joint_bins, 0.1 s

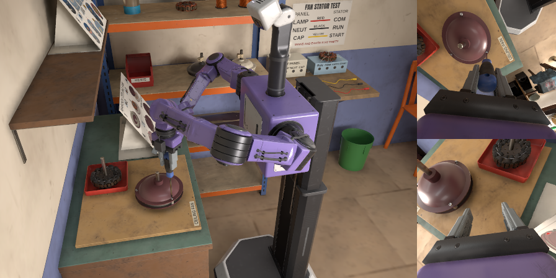R joints 94 82 62 134 39 37 26, 464 -203 86, 57 41 -71, 58 -81 0, 66. L joints 121 27 70 104 86 95 -94, 449 55 225, 1 1 -100, -71 71 0, 33. Torso joints 737. Base. Camera 510 1072 988, -17 -82 -55, -98 21 -1

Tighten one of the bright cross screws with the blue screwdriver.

128 128 128 128 128 128 128 179 128 128 129 129 127 129 175 0 128 128 128 128
